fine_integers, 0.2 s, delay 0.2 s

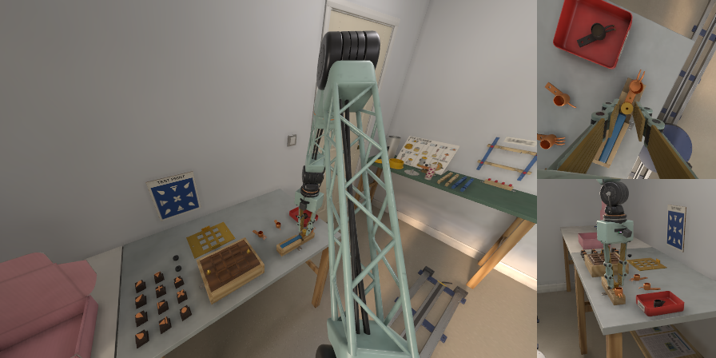R 565 -406 81, 0 1 -100, -96 -27 0, 32. Camera 57 161 801, 74 -48 -48, -54 -84 0
56485,-40644,8121,-25023,18945,89,3215

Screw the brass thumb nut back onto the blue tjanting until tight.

56385,-40710,8157,-26218,17208,75,2179
